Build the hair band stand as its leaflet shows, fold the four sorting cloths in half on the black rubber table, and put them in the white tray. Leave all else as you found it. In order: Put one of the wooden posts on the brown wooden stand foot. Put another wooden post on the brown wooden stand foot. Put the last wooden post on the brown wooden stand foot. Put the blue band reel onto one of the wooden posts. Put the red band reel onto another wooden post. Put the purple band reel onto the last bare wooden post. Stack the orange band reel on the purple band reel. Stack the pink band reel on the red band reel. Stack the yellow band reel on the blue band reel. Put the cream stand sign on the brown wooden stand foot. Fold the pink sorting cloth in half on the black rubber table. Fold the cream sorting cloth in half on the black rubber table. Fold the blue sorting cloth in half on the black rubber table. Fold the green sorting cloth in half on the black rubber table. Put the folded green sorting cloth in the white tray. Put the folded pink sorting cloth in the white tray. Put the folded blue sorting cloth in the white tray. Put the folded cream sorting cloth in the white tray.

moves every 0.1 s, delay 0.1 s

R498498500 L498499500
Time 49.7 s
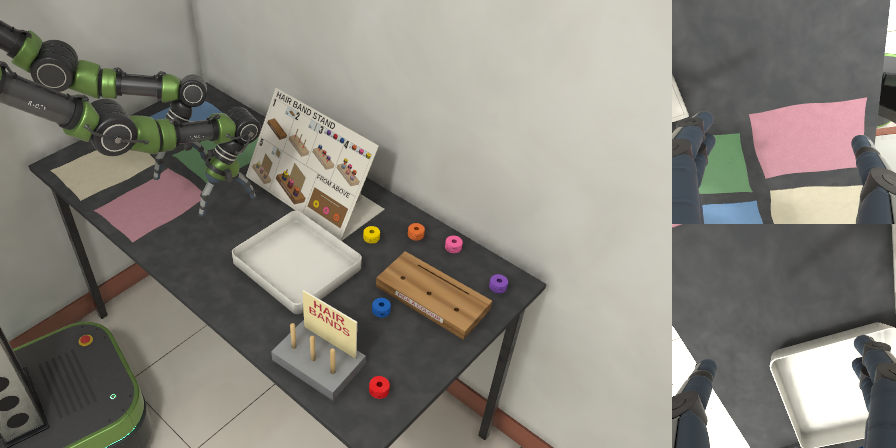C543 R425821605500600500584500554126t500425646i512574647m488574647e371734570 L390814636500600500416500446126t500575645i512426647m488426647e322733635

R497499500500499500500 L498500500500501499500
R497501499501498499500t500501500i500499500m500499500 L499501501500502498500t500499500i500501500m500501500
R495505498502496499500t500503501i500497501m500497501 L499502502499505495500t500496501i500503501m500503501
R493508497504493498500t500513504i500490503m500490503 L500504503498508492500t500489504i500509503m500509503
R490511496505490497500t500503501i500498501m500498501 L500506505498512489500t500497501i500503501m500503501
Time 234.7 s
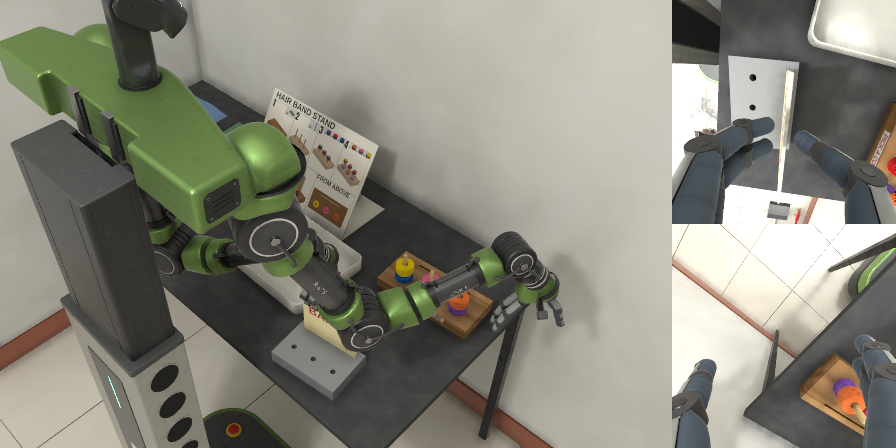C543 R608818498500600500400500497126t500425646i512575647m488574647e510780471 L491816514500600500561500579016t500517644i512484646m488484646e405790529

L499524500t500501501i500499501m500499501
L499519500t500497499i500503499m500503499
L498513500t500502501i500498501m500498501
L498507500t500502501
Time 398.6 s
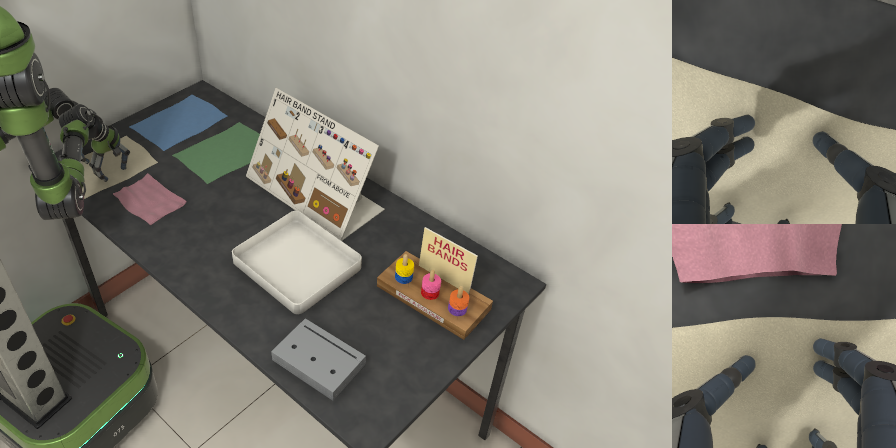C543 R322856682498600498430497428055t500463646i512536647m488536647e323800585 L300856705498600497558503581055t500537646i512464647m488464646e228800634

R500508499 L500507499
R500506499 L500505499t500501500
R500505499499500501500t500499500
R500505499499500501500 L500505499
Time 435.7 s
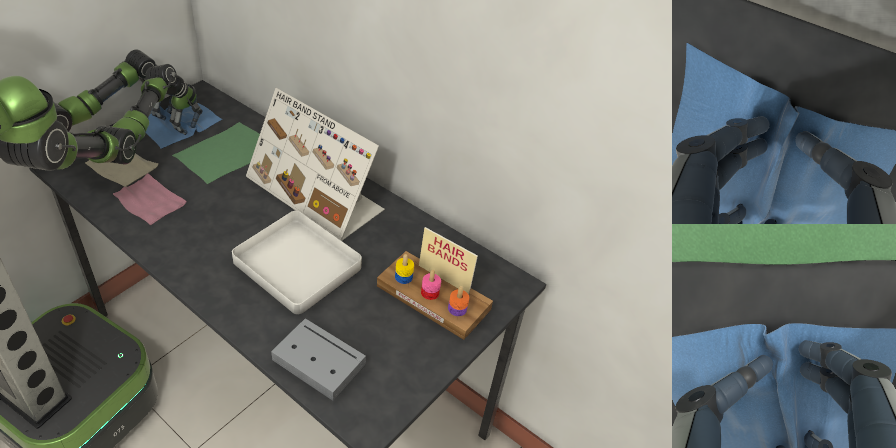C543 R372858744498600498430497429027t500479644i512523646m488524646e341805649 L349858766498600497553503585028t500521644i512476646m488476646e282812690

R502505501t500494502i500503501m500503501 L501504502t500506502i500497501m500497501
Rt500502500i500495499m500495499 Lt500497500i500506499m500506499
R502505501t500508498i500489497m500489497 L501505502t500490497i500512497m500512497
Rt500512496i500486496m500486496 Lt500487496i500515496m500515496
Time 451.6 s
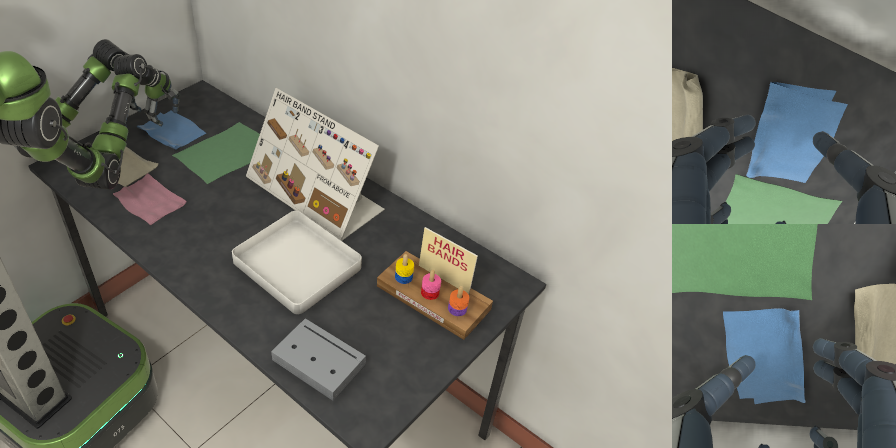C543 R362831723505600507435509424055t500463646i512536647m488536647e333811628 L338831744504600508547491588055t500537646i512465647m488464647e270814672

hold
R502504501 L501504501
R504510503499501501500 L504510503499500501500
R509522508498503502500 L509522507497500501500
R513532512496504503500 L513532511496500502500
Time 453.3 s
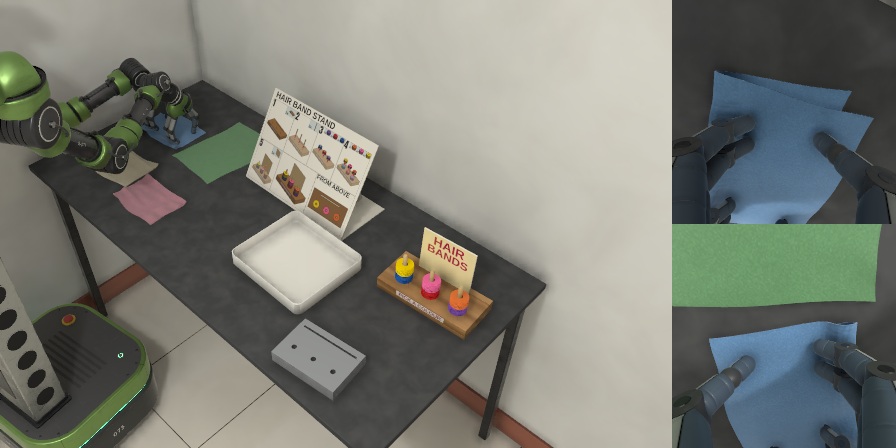C543 R371857732499600499429499430055t500464646i512536647m488536647e338804636 L347857752499600499547501588055t500537646i512464647m488464647e276808678

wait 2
R499502499t500499500 L499501499
R499502499500499501500 L498501498500499501500i500499500
R498502498t500498500 L497501497
R498502498500498501500 L496501497500498500500m500499500
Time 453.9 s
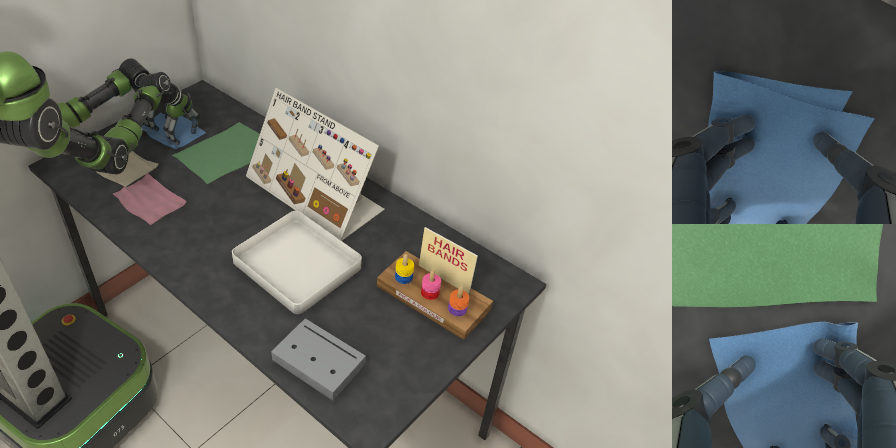C543 R371857732499600499429499430055t500464645i512536647m488536647e338804636 L347857752500600499547501588055t500537646i512465647m488464647e276808678

R497502498 L496501497
R497502498499498500500 L496501497499498500500
L496501497
R497502499499498500500i500501500 L496501497i500498500
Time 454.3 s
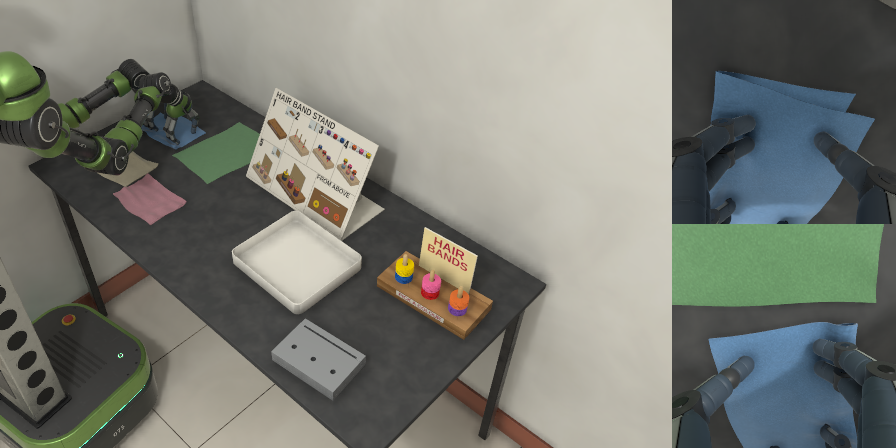C543 R371857732499600499430499429056t500462645i512535647m488536647e338805635 L346857752500600499546501589056t500538646i512465647m488465647e275809678

R496502499 L495501497500499501500
R496501498500498501500 L495501497500498501500
R496501498 L495501497m500499500
R497502498500498501500i500502500 L496501496t500498500
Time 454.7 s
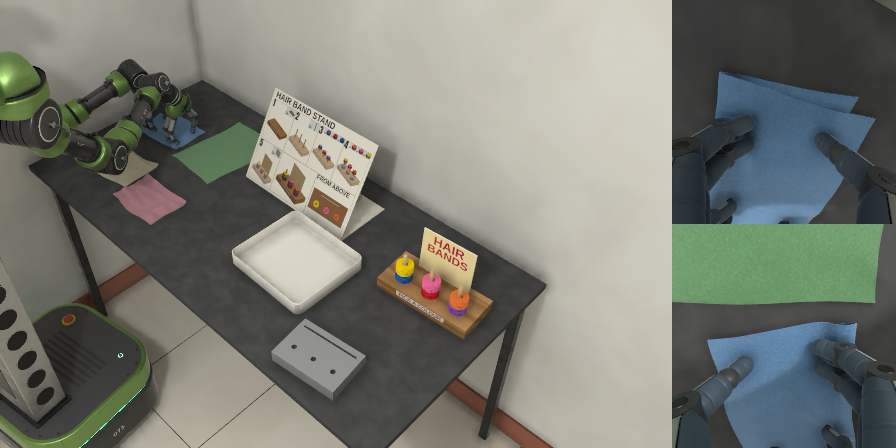C543 R370857732500600499431499428057t500462645i512535646m488536647e338805635 L345857751499600499545501589057t500538646i512464647m488464647e275809677

R497502498t500501500 L496501496500499500500
R497502498499498500500t500502500 L496501496500498500500
L495501497
R496502498499498500500 L495501497499498500500
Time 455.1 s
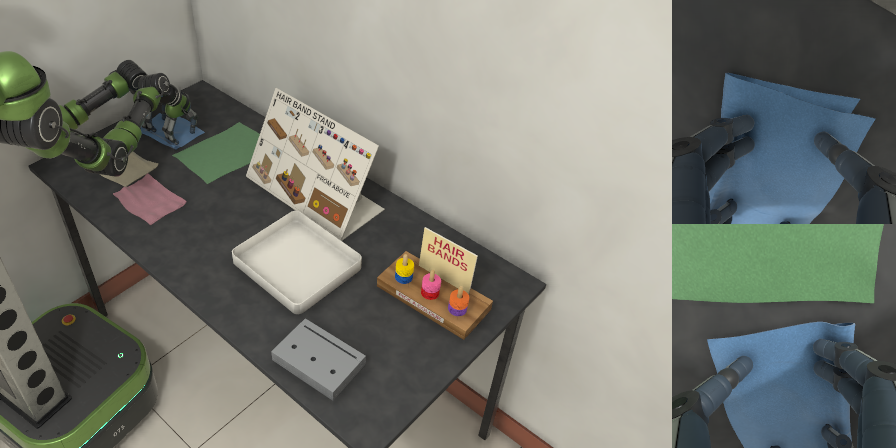C543 R370857732499600499432499427058t500461645i512536646m488536647e338805635 L344857750500600499544501590057t500538646i512464647m488464646e274810676

Rt500503500 L495501497t500498499i500501500m500498500
R496501498500498501500 L496501497t500498499i500500501
Rt500503501 L496501497500498501500i500500501
R497501498500498501500 L496501497i500499500
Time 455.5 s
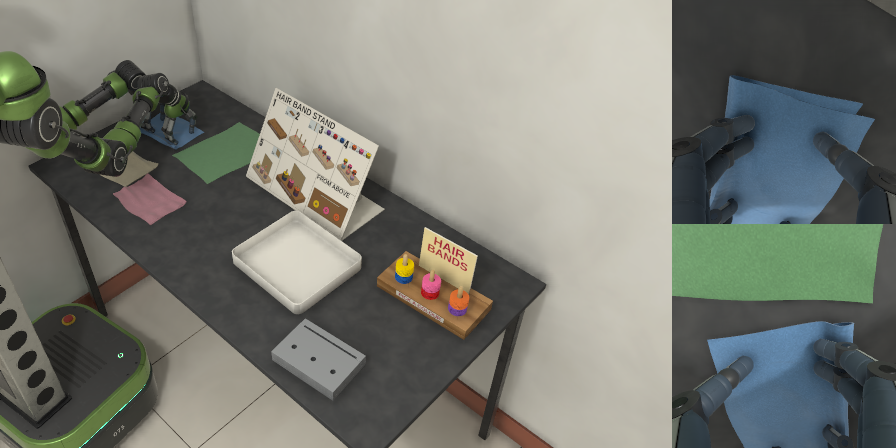C543 R369857732500600499433499426057t500462645i512536646m488536647e338805635 L343857750500600499542501591055t500537645i512464647m488464646e273811676

R497502498 L496501497
R497502498t500502500 L496501497500499500500t500501501
R496502498499498500500i500499500 L496501497
L496501497500498500500t500501501i500498500m500499500
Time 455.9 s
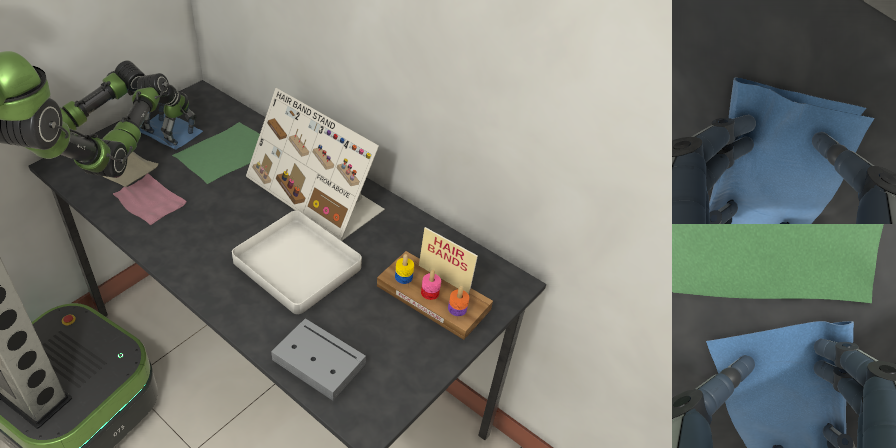C543 R369857731499600500434499425056t500463646i512537646m488536647e337806634 L343857749499600499541502591055t500536645i512465646m488464646e273811675

L496501497
R497502498499498501500 L495501497500498500500
R497502498 L495501497m500500501
R497502498 L495501497499498500500
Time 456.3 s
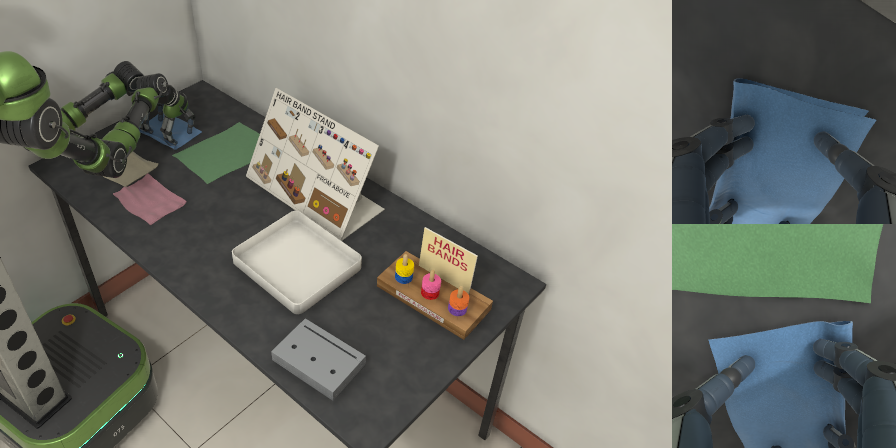C543 R368857731500600499435499424056t500463646i512536646m488536647e337806634 L342857749500600499539501592057t500538646i512464646m488463646e272812675

R497502498t500501499
hold
hold
Rt500501500 Li500501500
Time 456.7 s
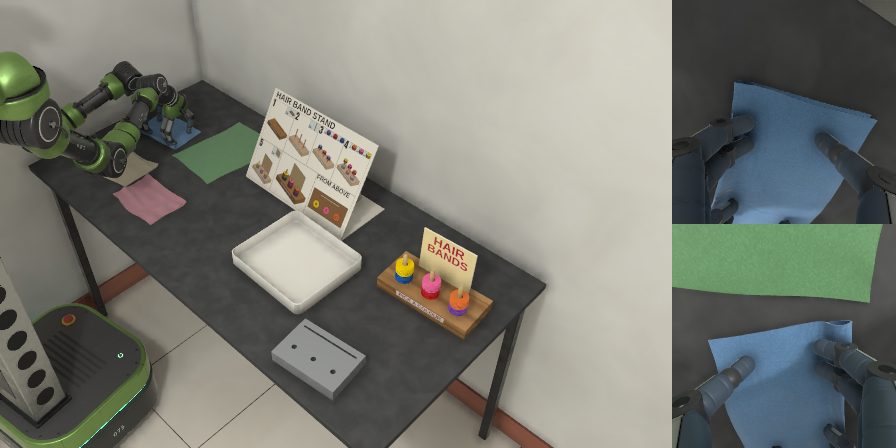C543 R367857731499600499436499423055t500463645i512536646m488536647e337806634 L341857748500600498538501593057t500538646i512463646m488464647e272812674

Lt500498500m500499500
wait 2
R499497498i500501501e500495500 L499497498e501495500
R499489498t500501501e500487500 L499489498t500498499e501487500
R499479498500499500500e500479501 L499479498e501478501
R499468499t500500501e501472501 L499468499e502472501
R499465499t500499500e501470502 L499465499t500501500e502470502
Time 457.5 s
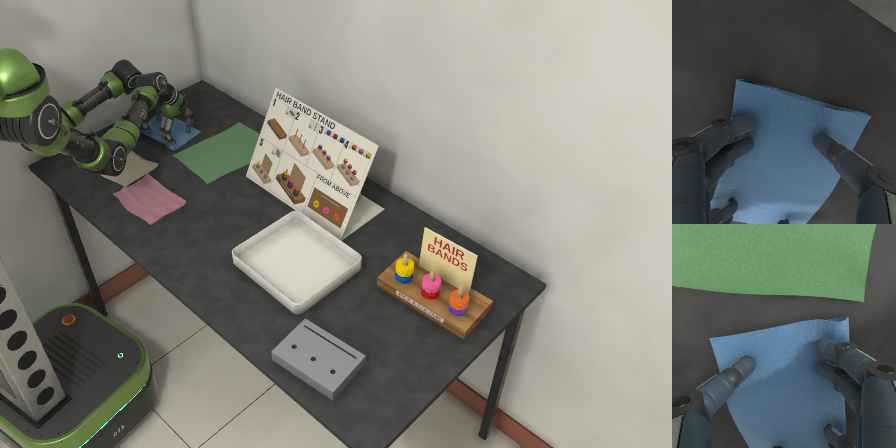C543 R367855731499600498436498423055t500464646i512537647m488536647e337804634 L341855748500600498538502593055t500536645i512464646m488464647e271810674

R499466499e501469502 L499466499e502470502
R500469499e501469502 L500469499e502470502
R500470499e501469502 L500470499e502470501
R500472499i500499500e501469502 L500472499e501470501
